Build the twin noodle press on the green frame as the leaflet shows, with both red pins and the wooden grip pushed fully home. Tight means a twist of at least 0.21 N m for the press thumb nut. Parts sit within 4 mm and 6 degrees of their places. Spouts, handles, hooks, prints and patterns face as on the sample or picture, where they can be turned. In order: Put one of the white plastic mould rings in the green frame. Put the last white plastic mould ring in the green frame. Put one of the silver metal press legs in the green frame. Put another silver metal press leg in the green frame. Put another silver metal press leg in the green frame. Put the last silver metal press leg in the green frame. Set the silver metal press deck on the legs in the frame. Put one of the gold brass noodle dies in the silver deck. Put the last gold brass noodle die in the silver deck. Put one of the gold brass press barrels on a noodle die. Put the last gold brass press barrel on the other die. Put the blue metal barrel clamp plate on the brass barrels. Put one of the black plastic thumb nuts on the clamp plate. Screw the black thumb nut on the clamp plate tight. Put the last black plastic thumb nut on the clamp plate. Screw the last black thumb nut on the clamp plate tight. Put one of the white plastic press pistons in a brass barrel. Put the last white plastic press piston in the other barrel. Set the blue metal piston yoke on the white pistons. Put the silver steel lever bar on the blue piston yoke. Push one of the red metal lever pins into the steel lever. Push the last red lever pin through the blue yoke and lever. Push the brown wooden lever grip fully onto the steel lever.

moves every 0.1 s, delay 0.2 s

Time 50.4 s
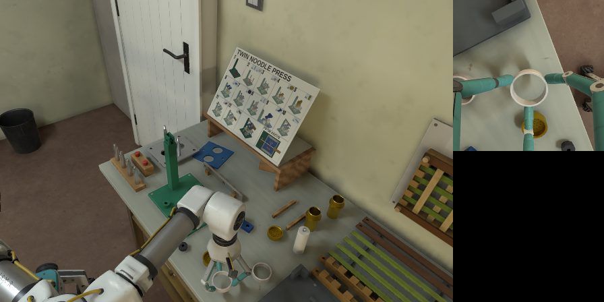C539 R508715376500600500403500523052t500468699i529517699m473516699e442648311

R451493552500495501500e507494512
R455495556500495501500e511494519
R461496560500495500500e515495526
R471495564501495500500e519493536
R480496567501495501500e522493546
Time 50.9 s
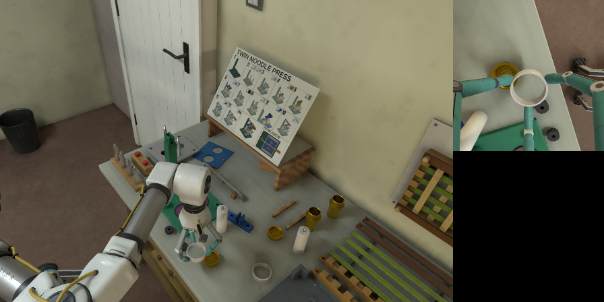C539 R488712398501600500401501516052t500468699i529517699m473516699e445645317

R491496570500495501500e523494554
R499496571500495500500e522494560
R506497571500495500500e519496563
R511499570501495500500e516498565
R514503568501495500500
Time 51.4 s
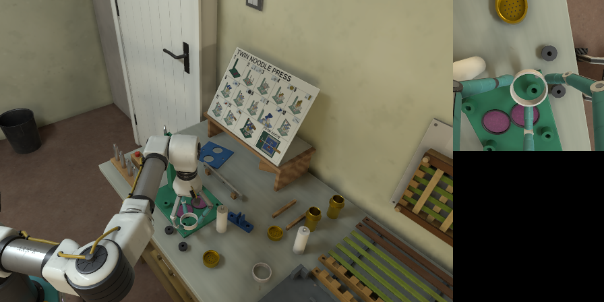C539 R484711426500600500400500508052t500468699i529517699m473516699e454641340

R514509563501495499500
R511515549500495499500
R506518532
R503513516501498499500
hold
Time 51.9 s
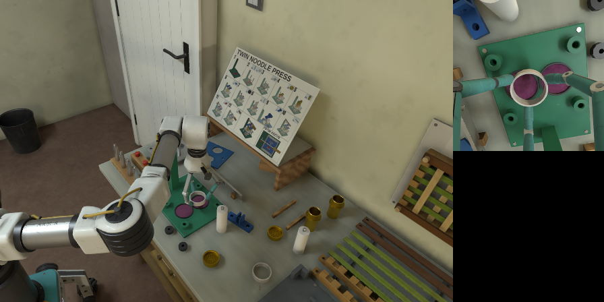C539 R488715449499600500400499502052t500468699i529517699m473516699e457642361

hold
hold
hold
R499503502499500500500
R500507502
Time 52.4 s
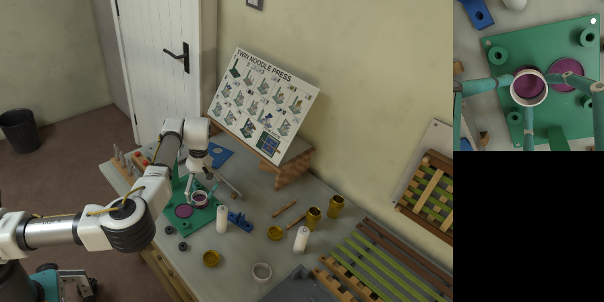C539 R489717452500600501400500501052t500468699i529517699m473516699e457645364

R500509502t500512498m518490495
R500508501499500500500
R499506501
R499505501
hold
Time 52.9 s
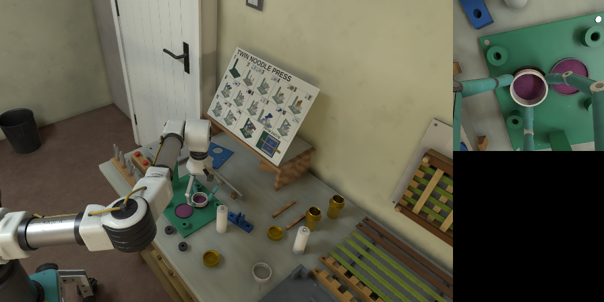C539 R489721452500600499400500501052t500468699i529517699m473516699e457646366

R499501500
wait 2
Rt500506499i491495498m509495498
Rt500501500i500500501m500500501
Rt500499500i501500500m499500500
Rt500498500i501501500m499501500
Rt500498500i501501500m499501500
Rt500498500i502501500m498501500
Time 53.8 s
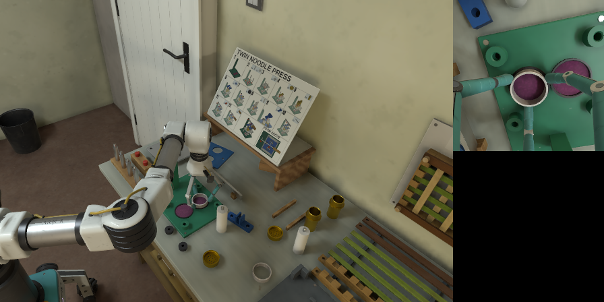C539 R489722452500600499400500501056t500466699i531518700m471517700e457647366

Rt500496500i504502500m495503500
Ri503501500
Rt500497501i502501500
Ri502501500
Rt500499500
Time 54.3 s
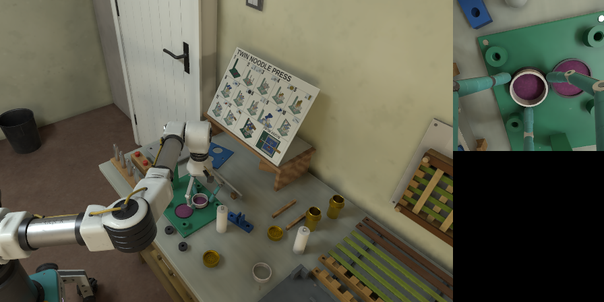C539 R489722452500600499400500501064t500462699i533519699m467520700e457647366

Ri502502500
hold
Ri500501500
hold
Ri500499500
R499497500t500498500i501500500m498501500
R499489500e499494502
R499477499t500499500e498488502
R502460496e497481500
R506447490e496478498
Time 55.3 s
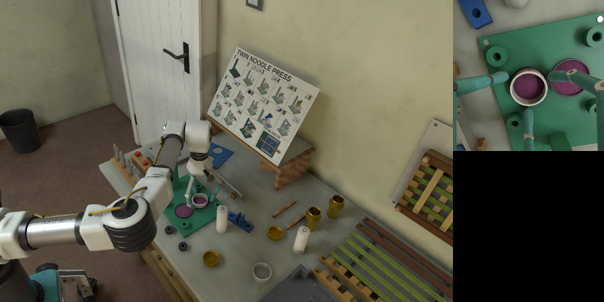C539 R489719452500600499400500501070t500459699i535520699m464521700e457645366

R514443480e496478493
R521447469e496482487
R528458459e496487481
R534469452e497493479
R537480448e497498477
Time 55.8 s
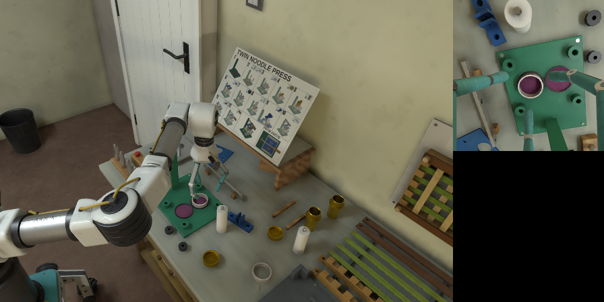C539 R495700445500600499400500501070t500459699i535520699m464521700e455637363

R538487446e498503478
R539493444e499505481
R540497444e499507484
R540498444e499505488
R539500444500500499500e500506490
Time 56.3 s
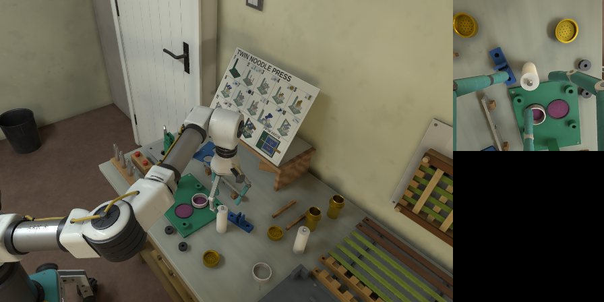C539 R514693421499600500400499501070t500459699i535520699m464521700e455636352

R539503444e501509494
R539508445e502510499
R537517447e503512503
R534526451
R528538459
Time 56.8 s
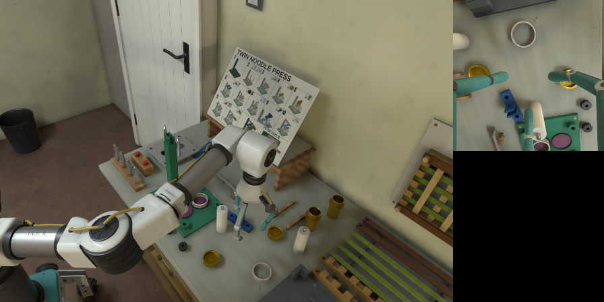C539 R530695400499600500400499501070t500459699i535520699m464521700e455638348

R522546468
R513545481
R506535490
R500520497
R498509499
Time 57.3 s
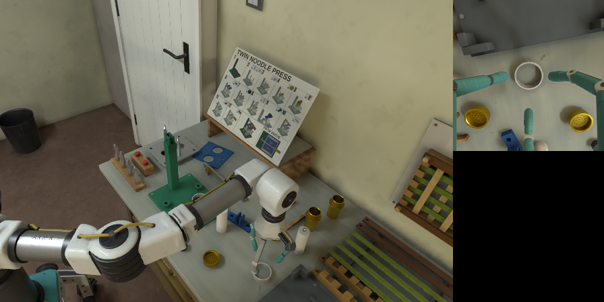C539 R542714386499600500400499501070t500459699i535520699m464521700e456647349

hold
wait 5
R497498501
hold
hold
hold
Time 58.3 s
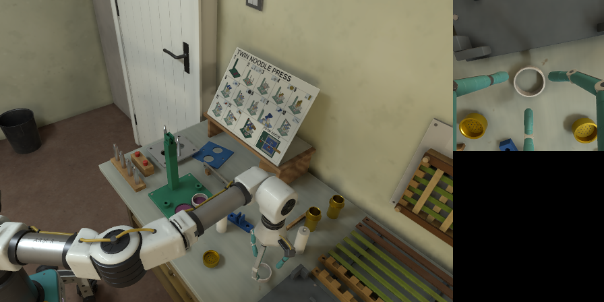C539 R542716386500600500400500501070t500459699i535520699m464521700e456649348

R497506500
R496515500
R496522500e501510501
R497522500
R498514500
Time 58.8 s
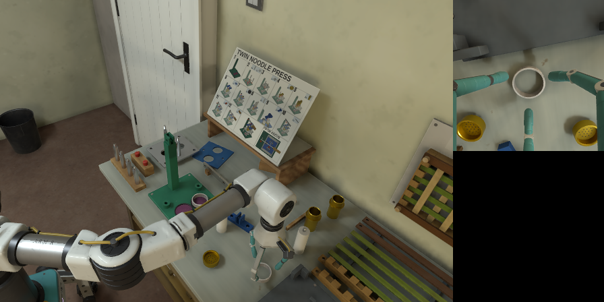C539 R541719386500600500400500501070t500459699i535520699m464521700e456650347

hold
R498501501501500500500
R498499501
hold
hold
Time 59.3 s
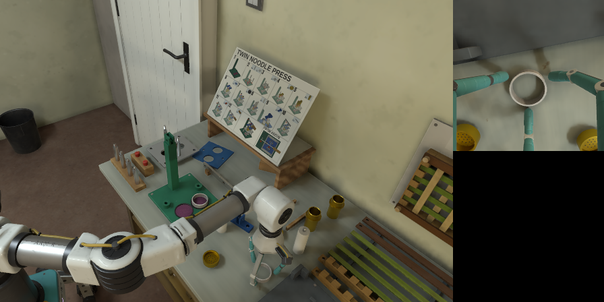C539 R541724386500600500400500501070t500459699i535520699m464521700e456652346

Rt500505500i496498500m504497500
hold
Rt500505500i496498500m504497500
Rt500505500i496498500m505498500
Rt500505500i496498500m505498500
Rt500505500i496497500m505497500
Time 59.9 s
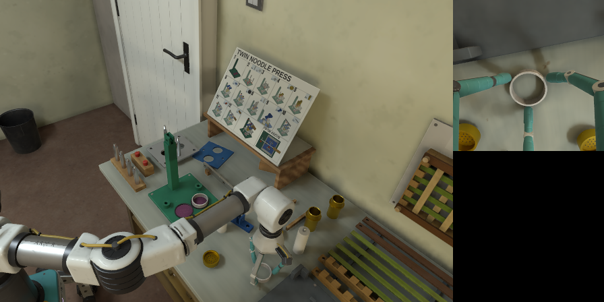C539 R541724386500600501400500501061t500464699i532518699m468518700e456652346

Rt500502499i497498499m503498499
Rt500507499i491494498m509494498
Rt500512497i484491496m516490495
Rt500514497i482490495m518489495
hold
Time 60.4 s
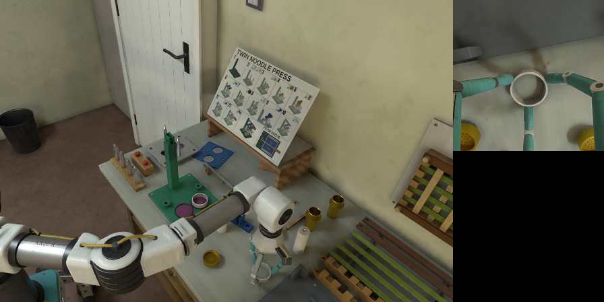C539 R541724386500600501400500501053t500467699i529517699m471517700e456652346

hold
R497489501
R494479502
R481471511
R466469520
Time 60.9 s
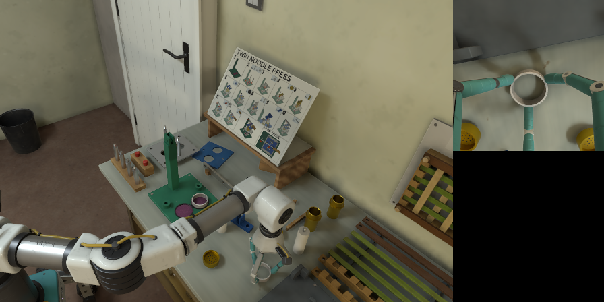C539 R541722386500600501400500501052t500469699i529516699m472516699e456651346

R453475528e492489474
R446481533e492490476
R442488536
R441492536
R440494536
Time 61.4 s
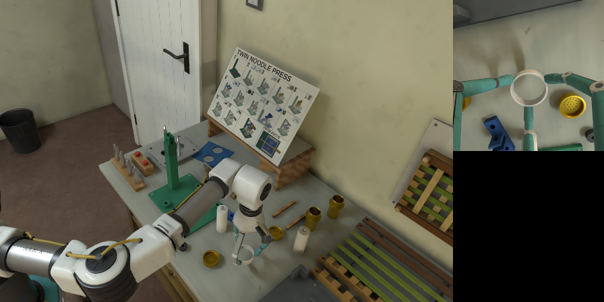C539 R523713397501600500400501501052t500469699i528516699m472516699e453646335

R441495536e497497493
R441495537e498495497
R441496538
R442496539
R445496541
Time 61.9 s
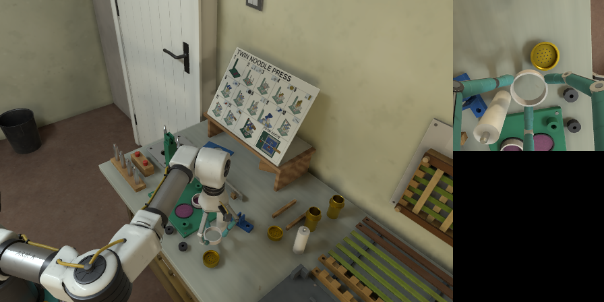C539 R501711409501600500400501501052t500469699i528516699m472516699e451644331

R450496546e507495522
R456497551e509493532
R469502555e511496541
R481508555e511501544
R491516542e509507535
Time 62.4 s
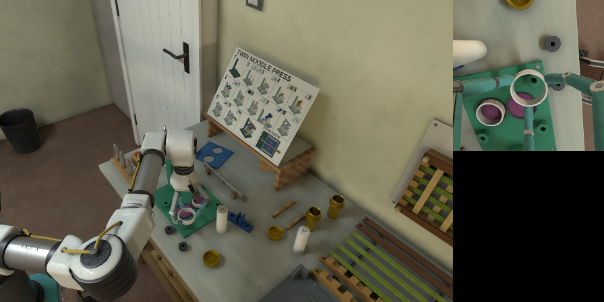C539 R478711430500600500400500501052t500469699i528517699m472516699e454641341

R496520525
R498515511
hold
hold
hold
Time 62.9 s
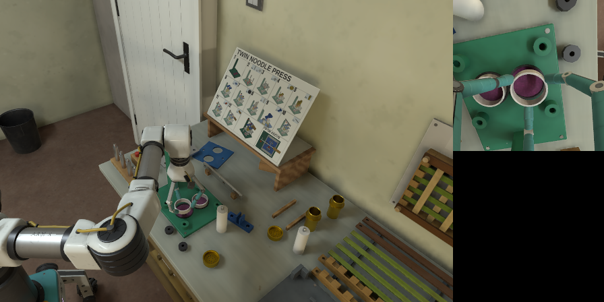C539 R476717441500600500400500501052t500469699i528516699m472516699e456643350

hold
hold
hold
R499500500
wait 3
R499498501
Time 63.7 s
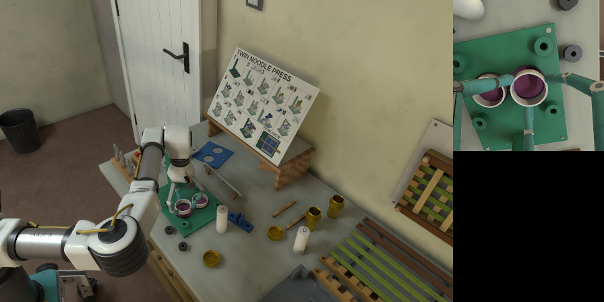C539 R476717441500600501400500501052t500469699i528516699m472516699e456644350

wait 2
R500503501
R501506502499501500500
R501509502
R500508501
R499506501
R499505500i482491495m517490495
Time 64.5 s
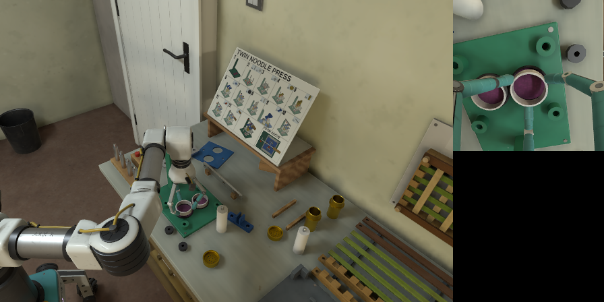C539 R476720441499600500400499502052t500469699i528516699m472516699e456645351

hold
hold
hold
hold
Rt500506499i491495498m509495498
Rt500501500i500500501m500500501
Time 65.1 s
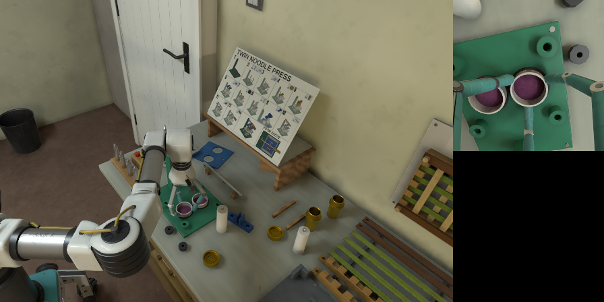C539 R476722441500600500400500502052t500468699i529517699m472516699e456646351

Rt500499500i501500500m499500500
Rt500498500i501501500m499501500
Rt500498500i501501500m499501500
Rt500498500i502501500m498501500
Rt500495500i504502500m496502500
Rt500495500m496502500
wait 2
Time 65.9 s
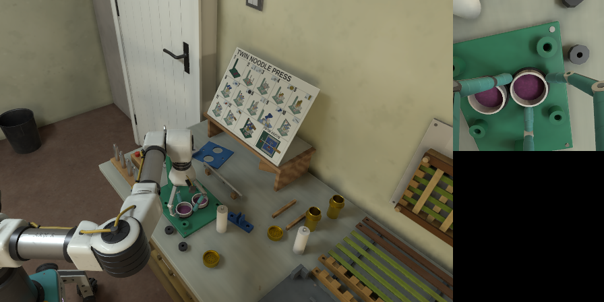C539 R476722441500600500400500502063t500463699i533519699m468519700e456646351

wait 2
R498489501
R497477502
R489461506e497481503
R479452510
R465453517
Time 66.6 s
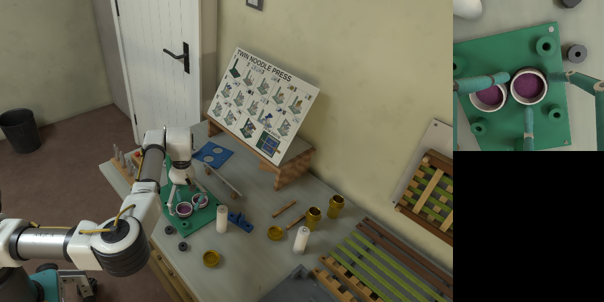C539 R476718441500600500400500502066t500461699i534520699m466520700e456643352

R453460523
R445471528e498482522
R441479531e497481526
R440484533
R440487535
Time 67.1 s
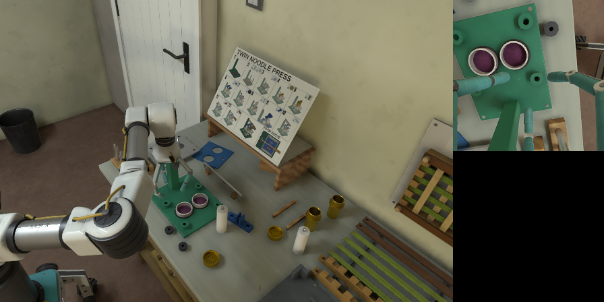C539 R462702448500600500400500502066t500461699i534520699m466520700e455635357

R441489538
R443490541e494488543
R446489544e491486546
R449488547
R452489550
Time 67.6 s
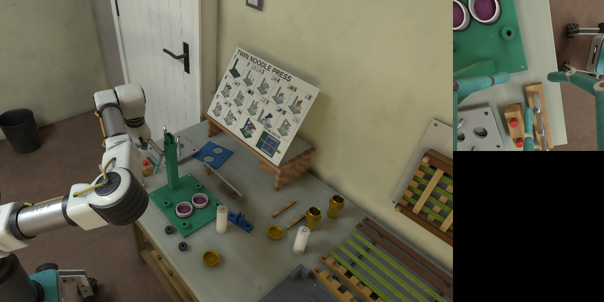C539 R437697462500600500400500502066t500461699i534520699m466520700e452628372

R455490553
R457490555501500500500e479493556
R459492556e476494555
R460496556e473497556
R463503553e473502553
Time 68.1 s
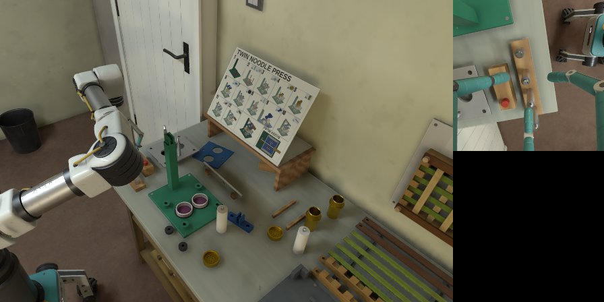C539 R415692484500600499400500502066t500461699i534520699m466520700e442622400

R471510542
R481515527
R490512513
R496507505
hold
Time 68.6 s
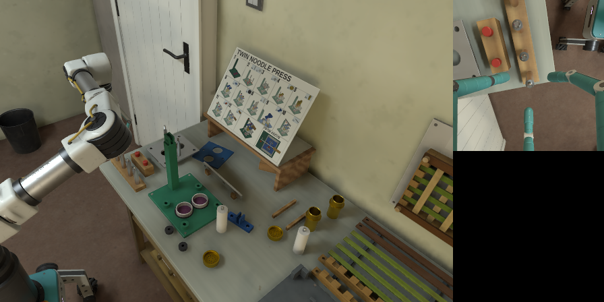C539 R403694501500600500400500502066t500461699i534520699m466520700e434623415

hold
hold
hold
R499507500t500505500i495497500m505497500
R498516499t500511500i491494500m510494500
R498527499t500512500i490494500m511494500
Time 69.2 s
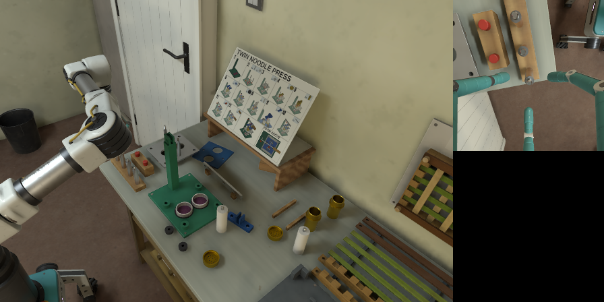C539 R402696503500600500400500502066t500461699i534520699m466520700e434625416

R498532499t500511500i490494500m511494500
R498532499t500503500i495497499m505497499e505516502
R498527500t500508498i489493497m511493497e503512502
R498517500t500503500i498499500m501499500
Rt500504499i495497499m506497499
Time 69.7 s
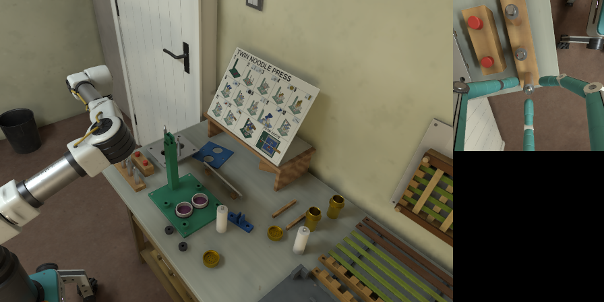C539 R402708502500600500400500502034t500476699i520512699m481511699e436630417

Rt500498501i503502501m496502501
Rt500499501i502501501
Rm496502501
hold
Rt500505500i496498500m503498500
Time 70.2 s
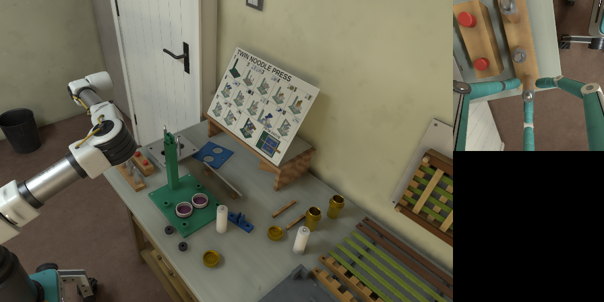C539 R402711502500600500400500502029t500479699i518510699m482510699e436631417

Rm504498500
Rt500505500i496498500m504498500
Rt500505500i496498500m504498500
Rt500505500i496498500m504498500
Rt500505500i496498500m504498500
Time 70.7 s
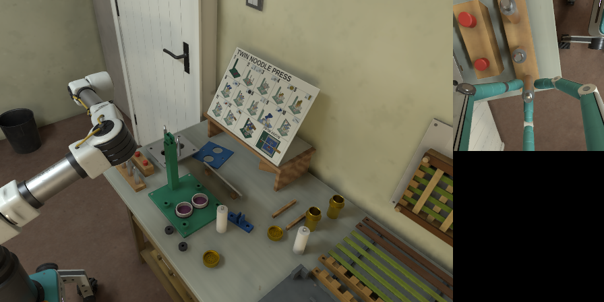C539 R402711502500600500400500502019t500485699i514508699m486508699e436631417

Rt500501500i499499500m501500500
Rt500507497i492494497m508495497
Rt500513495i484490493m516491493
Rt500517493i479487490m520488491
hold
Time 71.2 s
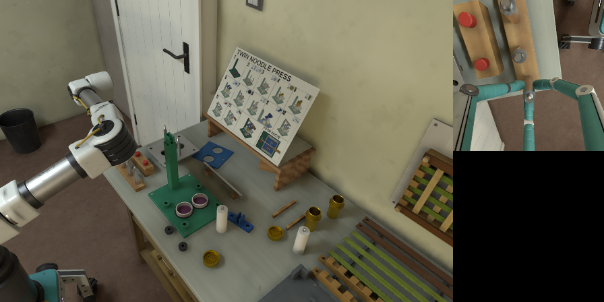C539 R402711502500600500400500502013t500488699i512507699m489507699e436631417

Rt500515494
hold
hold
R499489500
R501477500
R509461501
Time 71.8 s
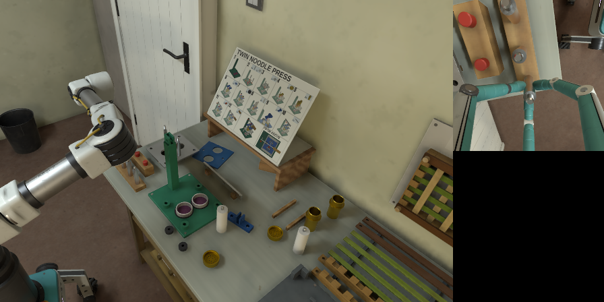C539 R402711502500600500400500502012t500489698i511507699m489507699e436631417

R520452501
R536455502e500486491
R550464502e502491491
R561475503e504499493
R566484503e505505495
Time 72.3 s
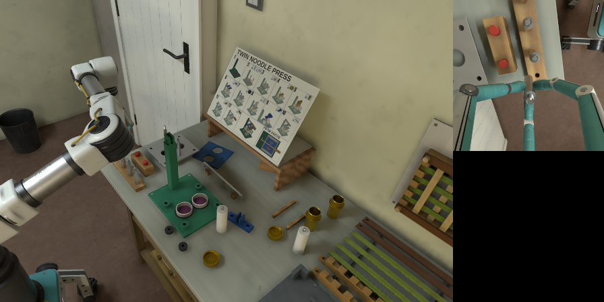C539 R410696503500600500400500502012t500489698i511507699m489507699e435626415

R567491502e505510498
R568495501e504512500
R568497498e503512502
R568498494e502510503
R566499488e503509500
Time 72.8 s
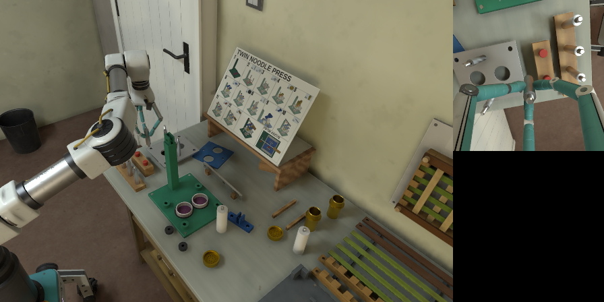C539 R441691505499600500400499501012t500489698i511507699m489507699e437628413

R565499482
R562499474
R560498467
R555498460e513506479
R550498454t500514495m520489491e515504472
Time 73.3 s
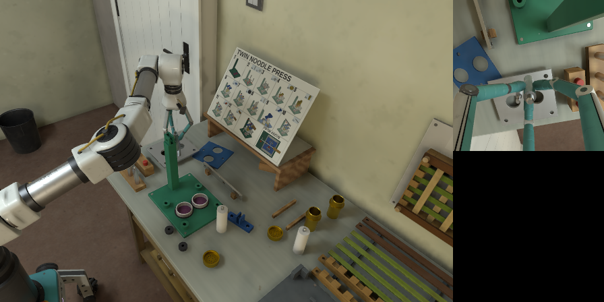C539 R468691498499600500400499502012t500489698i511507699m489507699e440631410

R544499449e517503465
R539499445e517503459
R535500442e517504455
R532500440e515504453
R530503439e514507454
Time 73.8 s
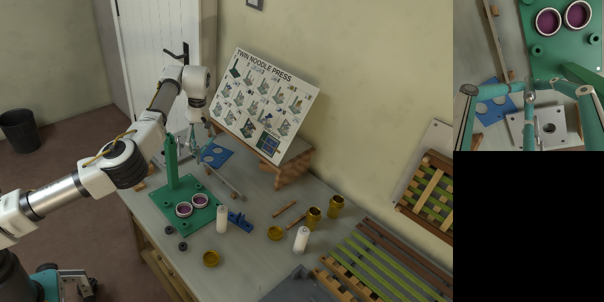C539 R487691480500600501400500502012t500489699i511507699m489507699e447632398

R529507439e512508455
R528514442e510512457
R525521448e509515463
R518525463e507517474
R510525478i479488490e505515485
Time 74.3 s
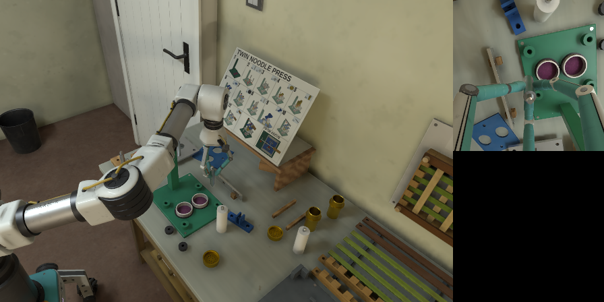C539 R502695453500600501400500502012t500489699i511507699m489507699e454635374

R503517490
hold
hold
hold
hold
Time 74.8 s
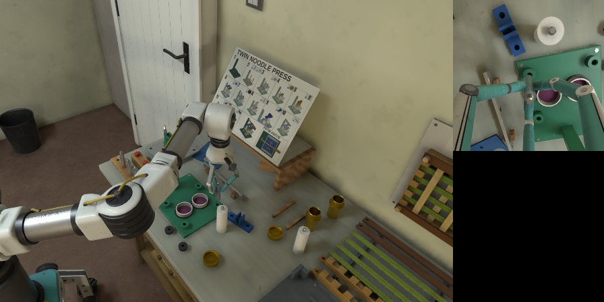C539 R506703447500600500400500502012t500489699i511507699m489507699e455638369

R499502500500500501500
R499506500500500503500
R499509500
R499508500
R499507501
R499506500
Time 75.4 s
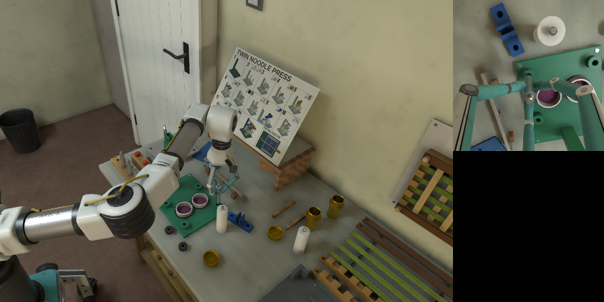C539 R506705447497600500400497502012t500489699i511507699m489507699e456640370

R498507500
R498507500
Rt500513496i479487490m521489491
hold
hold
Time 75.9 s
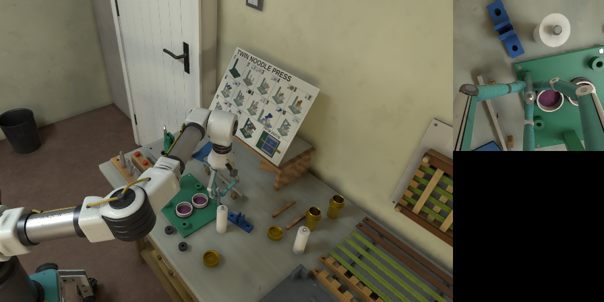C539 R506709447497600500400497502012t500489699i511507699m489507699e456642370

hold
R499500500t500507498i489493496m511495496
Rt500499500i500500501m500500501
Ri501500500m499500500
Rt500498500i501501500m499501500
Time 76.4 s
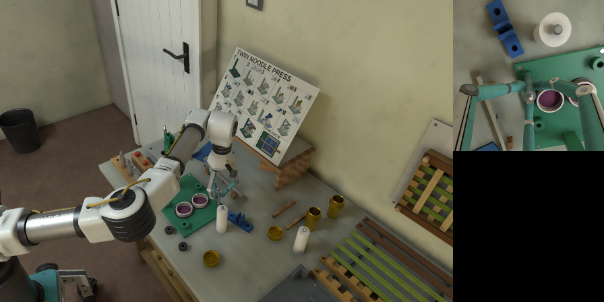C539 R506709447497600500400497502014t500488699i512508699m488507699e456642370

Rt500498500i501501499m499501499
Rt500498500i502501500m498501500
Rt500495500i504502500m496502500
Ri503501500m497501500
Rm498501500
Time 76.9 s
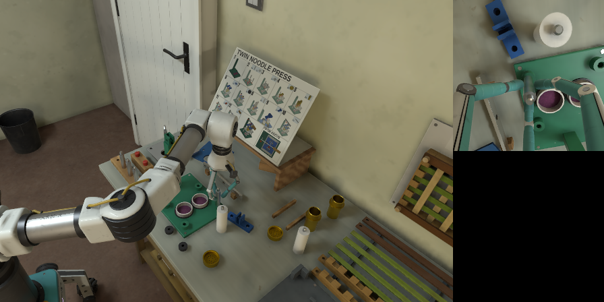C539 R506709447497600500400497502022t500483699i515509699m485509699e456642370

Ri501500500
Rt500499500
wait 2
R498488501t500499500i502501500m498501500
R498476501
R494461500e496482504
R487454499
